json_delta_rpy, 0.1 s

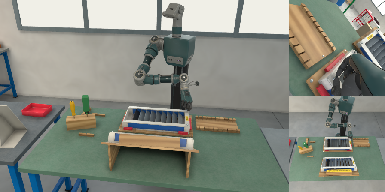R 322 218 74, 8 -6 -100, 75 66 1, 0, tips 18 37 106, 18 59 107, 7 45 65, -10 42 58, -22 41 52. Base. Camera 1824 705 926, -79 -44 -43, -49 87 0

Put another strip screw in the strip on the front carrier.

{}
